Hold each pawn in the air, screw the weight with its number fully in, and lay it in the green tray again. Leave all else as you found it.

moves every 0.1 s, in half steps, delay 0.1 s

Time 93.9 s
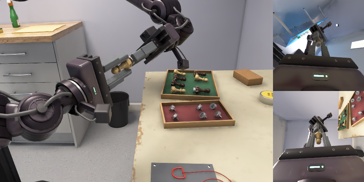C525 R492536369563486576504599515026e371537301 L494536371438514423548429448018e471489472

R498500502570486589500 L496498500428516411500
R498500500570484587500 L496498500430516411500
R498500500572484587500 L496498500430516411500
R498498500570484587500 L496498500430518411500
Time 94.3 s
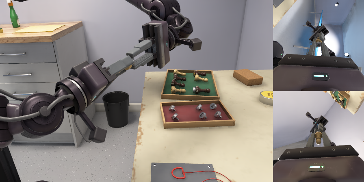C525 R492537369563487576442558558026e371542308 L494536371438515423483402495018e471489472

R498498500570484587500 L496496500428518411500
R498498500570484589500 L496498500428518411500
R498498500572484589500 L496498500430516411500
R498498500572484587500 L496498500430516411500
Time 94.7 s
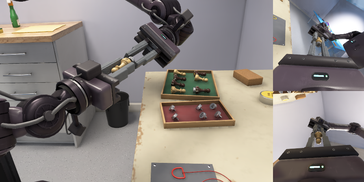C525 R492537369562488578423475558026e372546316 L494536371438514423430446547018e471490472

R498498500570484587500 L496498500428516411500
R498498500567486582500 L496498500431516415500
R498498502544492553500 L496498500456510445500
R498498502516496520500
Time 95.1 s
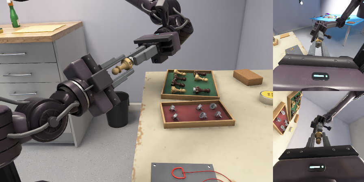C525 R492537369561486578455413520026e375547324 L494536371438514423426523564018e471490472

L496498500
hold
L496498500500500500512
hold
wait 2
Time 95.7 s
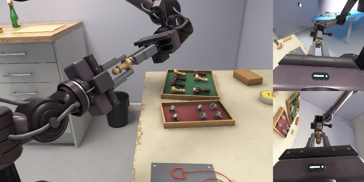C525 R492537369561486578458411517026e376547325 L494536371438514423428528563018e471490472

R496498500
hold
R496496500496502496500 L496498502504500502500
R498496500474506465500 L496498502526494533500
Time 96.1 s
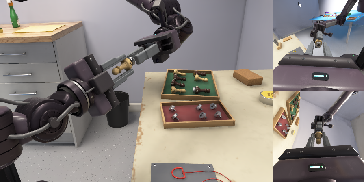C525 R492537369561487578458411518026e376547325 L494536371438514423428527563030e471490472

R498498500446512431500 L498498500554486569500
R498498498431516415500 L498498500569484585500
R496496500428516411500 L496498500572484589500
R496498500428516411500 L496498500572484589500
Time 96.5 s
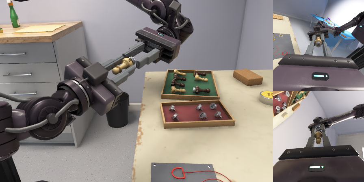C525 R492537369561488578426457552026e374546320 L494536371438514423425463554030e471490472

R496498500428516413500 L496498502570484587500
R496498500430518413500 L498498502570482587500
R496498500430516411500 L498498500572482587500
R498498500428516411500 L496498500572484589500
